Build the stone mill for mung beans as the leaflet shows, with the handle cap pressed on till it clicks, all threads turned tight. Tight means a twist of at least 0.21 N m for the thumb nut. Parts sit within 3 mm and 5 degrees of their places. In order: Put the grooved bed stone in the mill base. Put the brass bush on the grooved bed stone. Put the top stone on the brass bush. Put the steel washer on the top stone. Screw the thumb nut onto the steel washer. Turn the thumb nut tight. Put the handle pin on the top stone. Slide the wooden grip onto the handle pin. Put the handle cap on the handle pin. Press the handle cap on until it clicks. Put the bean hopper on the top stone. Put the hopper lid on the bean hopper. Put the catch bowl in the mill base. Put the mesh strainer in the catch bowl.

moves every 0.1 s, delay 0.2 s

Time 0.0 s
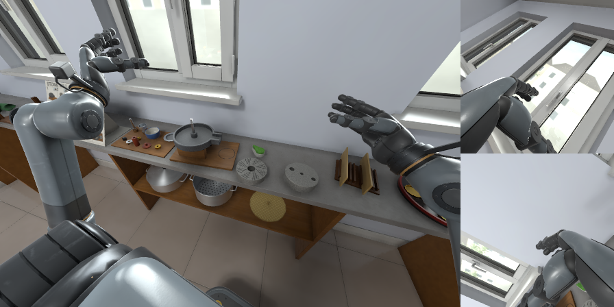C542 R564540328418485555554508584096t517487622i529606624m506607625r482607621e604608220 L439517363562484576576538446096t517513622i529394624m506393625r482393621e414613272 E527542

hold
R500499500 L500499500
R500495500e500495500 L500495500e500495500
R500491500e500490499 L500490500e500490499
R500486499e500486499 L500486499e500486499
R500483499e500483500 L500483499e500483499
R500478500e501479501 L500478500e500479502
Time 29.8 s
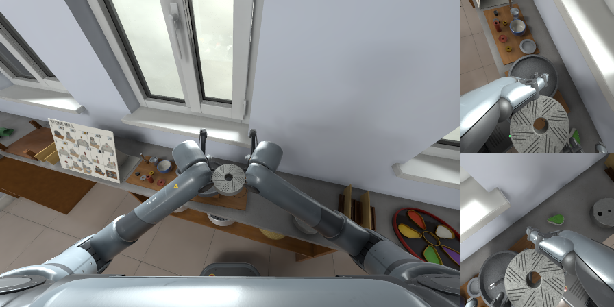C550 R508627333425563522566570526008t571587586i529608619m506615627r482610620e592611261 L494627332574563523567431474009t571413586i529392620m506385627r482391620e415613257 E500550

R452476512 L492477512501500490500
R447478517 L487480517m500528504
R445484520501497510500 L486486521r503536504
R448493521 L487495523501501489500
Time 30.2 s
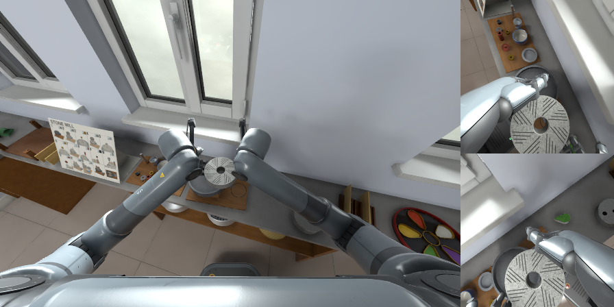C550 R498620338425563520566570527008t571587586i529608619m506615627r482610620e584610270 L484620338574563524568431475009t571413586i529392620m506385627r482391620e413611258 E500550

R452500521 L491502523501500489500
R457504517500498510500m500471504e476495513 L497506520
R464504511 L504507514
R471504504 L512508507
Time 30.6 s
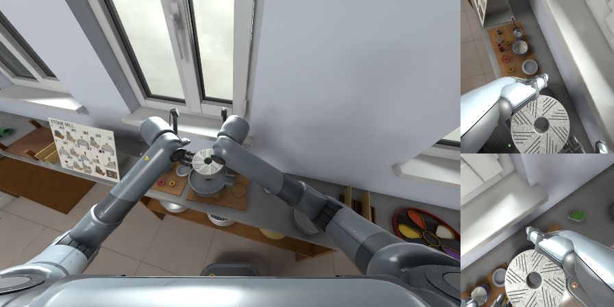C550 R485620349425563519566570528007t571587586i529608619m506614627r482610620e572607281 L471620348574563525567430477008t571413586i529392620m506385626r482391621e409608259 E500550

R477503497 L517506501
L520502498m500527505
R480495494m500472504
hold
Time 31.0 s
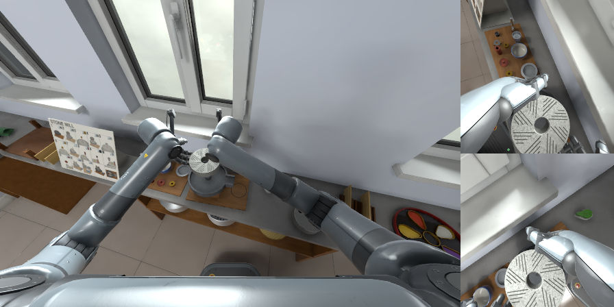C550 R482625353425563519566570528007t571587586i529608619m506614627r482609620e569605284 L467624351574563525567430477008t571413586i529392620m506386626r482392621e408608259 E500550

hold
R479499494500499509500 L520503498501501490500
R478505493500499508500m500473504r503466504 L519510497501501489500m500526505
R479514493 L520518497
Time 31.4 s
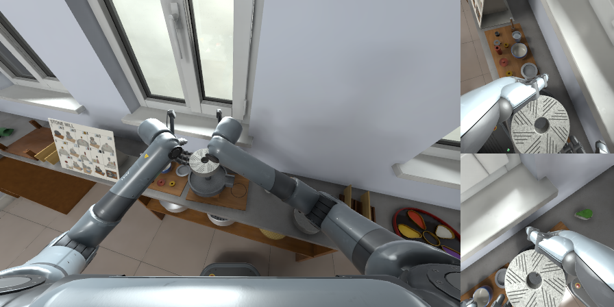C550 R482625353425563519566570528007t571587586i529608619m506614627r482609620e569605284 L467624351574562525567430477008t571413586i529392620m506386627r482392621e408608258 E500550

R478520494500498508500 L520524498501502489500e506508489
R479524495 L520527498m500526504
R479523495 L520526499501501490500
R480520495 L521523498
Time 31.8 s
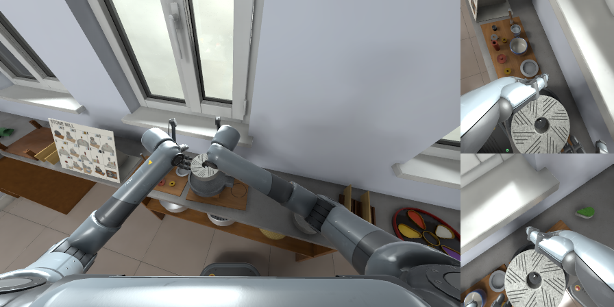C550 R481634353426565518567569528007t571587586i529608619m506614627r482609620e568607282 L467634351575561524566428476008t571413586i529392620m506385627r482392621e408609255 E500550

R480515494m500474504e497506492 L522517498m500525504r503534503
R480509494 L522511498
R480503495r503466505 L521506498
R479498495 L521501499m500524504r503533503
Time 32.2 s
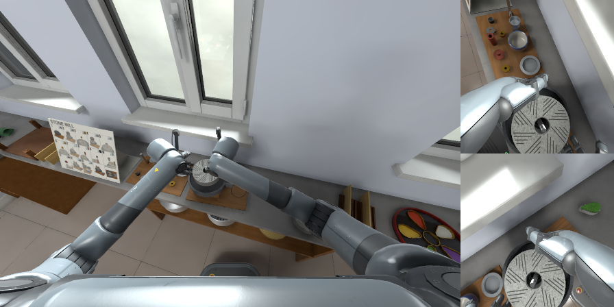C550 R481645353426565518567569528007t571587586i529608619m506614627r482609620e568609279 L467644351576561524565428477008t571413586i529392620m506386627r482393621e409611252 E500550

L521498499m500523504r503532503
Rm500475504
Rr503466504
Lm500522504r503531503
R479495494 L521498499
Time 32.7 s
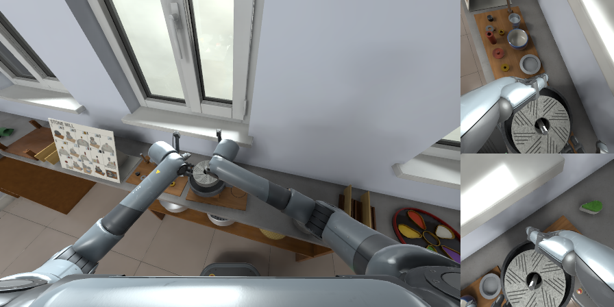C550 R481647353426565518567569528007t571587586i529608619m506614627r482609620e569609279 L467646351576561524565428477008t571413586i529392620m506387627r482393621e410612251 E500550

R478497494501499509500 L521500499
R479500494m500476504 L520503498501501490500m500521504
R479502494 L521505498r503531504
R479503495 L521506499r503530504
R479503495r503465504 L521505499m500520504
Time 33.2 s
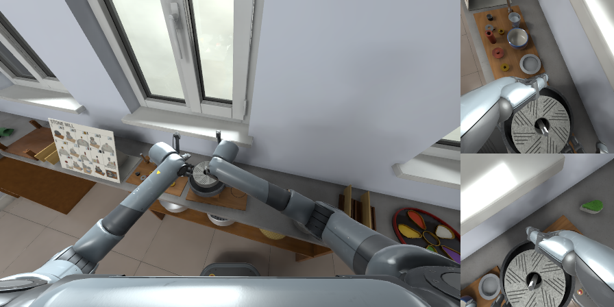C550 R481648352426565518567569528007t571587586i529608619m506614627r482609620e568610278 L467648351576561524565428477008t571413586i529392620m506386627r482393621e410612250 E500550

R480502495 L521504499
R480500495m500477504 L522503499
R479498495 L521501499r503530504
R479496495 L521499499m500520504
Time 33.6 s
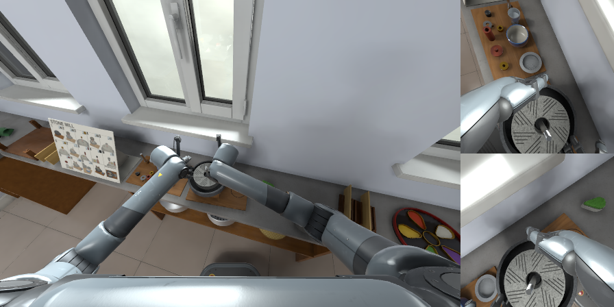C550 R481653352426565518567569528007t571587586i529608619m506614627r482609621e568610277 L467652351576560524565428477008t571413586i529392620m506386627r482392621e411612249 E500550

L521498499
hold
Rm500478504 Lm500519504
hold
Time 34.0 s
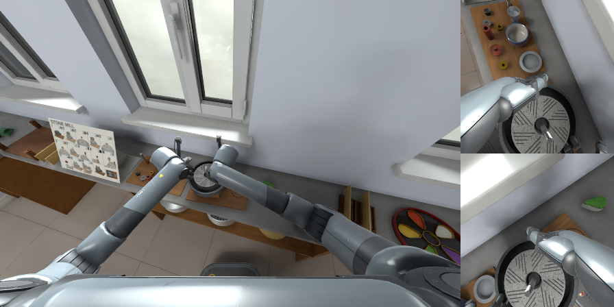C550 R481654352426565519567568529007t571587586i529608619m506614627r482609621e568611277 L467653351576560524565428476008t571413586i529392620m506386627r482392621e411613250 E500550

R480495496i500502500m500480504r503467504 L520498499i500499499m500517504r502528504
R486495496 L515497499
R492495496i500501500m500481504 L508497498m500516504r502527504
R497495497m500483503r503469503e509502495 L502498498
R501494497m500486502r503472503 L499497498m500513503r502524503
R501493497m500491501r502477502 L498496497m500510502r502520502
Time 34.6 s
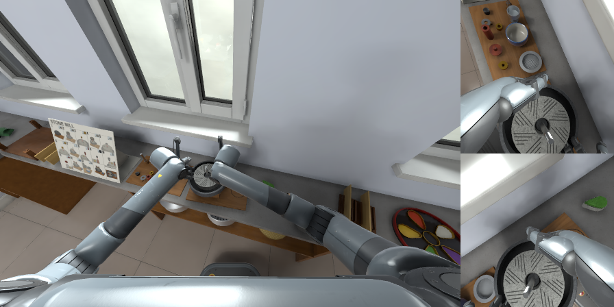C550 R482654352425564518566570529007t571587586i530610619m506611628r482605622e569611276 L466653351577559524564427476007t571413586i530391619m506388628r482395622e410613248 E500550

R501494497m500496501r502483501 L499495497m500506501r501515502
Rm500501500r501489501 L501496498m500501500r501509501
Rm500505499r501494501 Lm500498499r500505501
Rm500508499r500498500 L503499500m500496499r500501500
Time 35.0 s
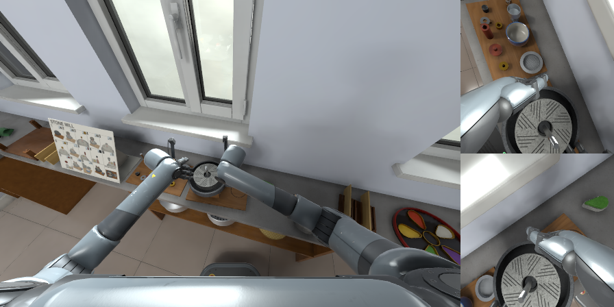C550 R485653352422560518563572529002t571587586i530610619m506601630r483593624e573611275 L463653350580556524560424475004t571413586i530391619m506396630r483405624e409612247 E500550

Rm500511498r500501500 Lm500494499r500499500
R497499499m500510497r500503500 Lm500492498r499496500
Rr500504499 Lm500492498r499495499
R500499500r499506499 Lm500495498r499494499
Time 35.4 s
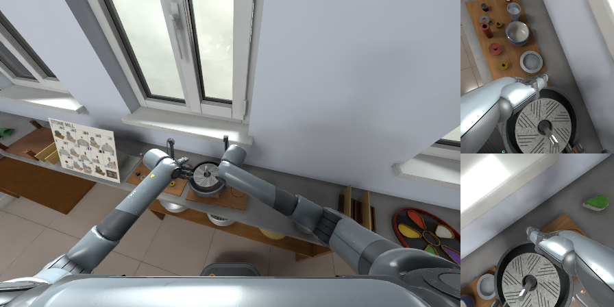C550 R485652352422559518562573529006t571587586i530610619m506610628r483596624e573611275 L463653351580555524560424475006t571413586i530391619m506392629r483403624e409612247 E500550

R505494500r499506498 L499499500m500497499r499494498e496497500
R512486500r499507498 L496498500m500497499r499494498
R517476500r499507498 L494496500m500497499r499495498
R522471497500498500500 L493495499m500496498r500496499
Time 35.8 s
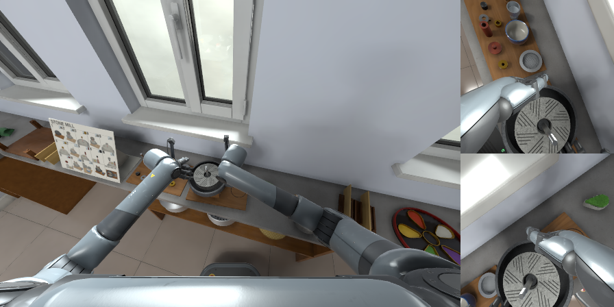C550 R485651352421559518561574529009t571587586i530610619m506616626r482602623e574611275 L463652350581554524559423475009t571413586i530391619m506386627r482396622e408612247 E500550

R533483492500495500500e530495491 L494492499
R542498487499492501500e539495482 L495490500
R545506485499491501500e540494476 L497489500
R546509485500491501500e537492474 L497489500m500501501
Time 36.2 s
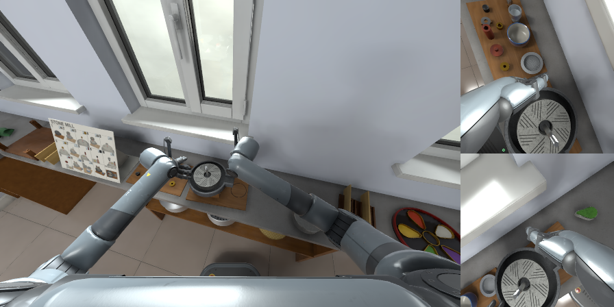C550 R496642350420559516560573531009t571587586i530610619m506616626r482609621e583610273 L461650350581554524559423476010t571413586i530391619m506384626r482391621e407611246 E500550

R546510484500490501500e536489473 L496490499
R545509484500490500500e534487474 L497490499
R545509485500491500500e531485475 L497490500
R543509486499492501500e528483477 L497490500
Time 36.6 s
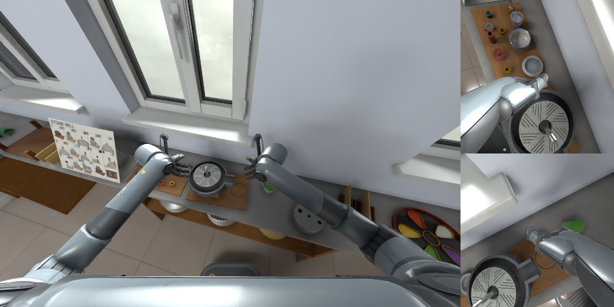C550 R516645343418557504554575539009t571587586i530610619m506616626r482609621e600606261 L459646350581554524559423476010t571413586i530391619m506383626r482391621e405610247 E500550

R538508488499493501500 L498491500
R531507490500494500500 L498493500
R521505492500495500500 L498495500
R513503495
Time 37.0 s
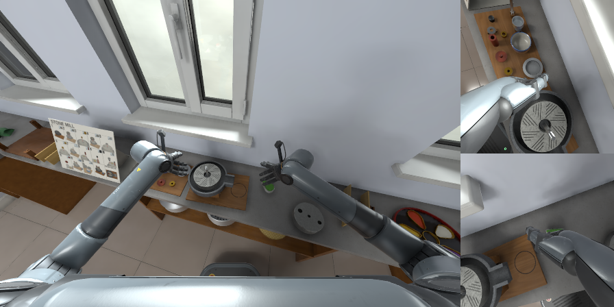C550 R534649337418556494548575545009t571587586i530610619m506616626r482609621e612599251 L458642350581554524559423476010t571413586i530391619m506383626r482391621e404609247 E500550

L499499500
R501500500
R500500500
hold
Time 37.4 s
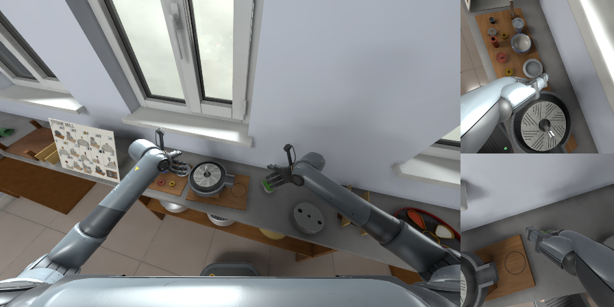C550 R541651335418556490546575547009t571587586i530610619m506616626r482609621e615596248 L458640350581554524559423475010t571413586i530391619m506383626r482391621e404608247 E500550

R500500500500499500500 Lt501500500
Lt505512508i500500502m500510502r500502500
Lt502542526i500502504m500542497r502525501
Lt477572536i500504504m500563476r505556486
Lt449578528m500557450r505563456
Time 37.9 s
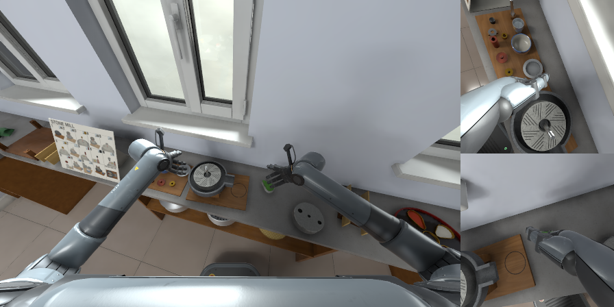C550 R541651335418556489545575548009t571587586i530610619m506616626r482609621e615596248 L457640350581554524559423475011t572416588i530390619m506386627r482391621e403608247 E500550

Lt447560511m500529454r502539448
Lt469533499i500501501m500508477r500512463
Lt486515497m500502493r500500488
Lt494506498m500500497r500500496
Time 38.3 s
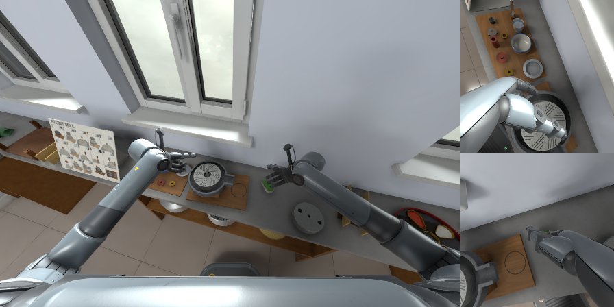C550 R541651335418556489546575548009t571587586i530610619m506616626r482609621e615596248 L458640350581554524559423475057t532498626i529394623m506456583r487459582e403608247 E500550

hold
L499501500500500501500t498495501i500504501
L493503502500501503500t499488502i499509502
L485506505500502506500t499490501i499512501
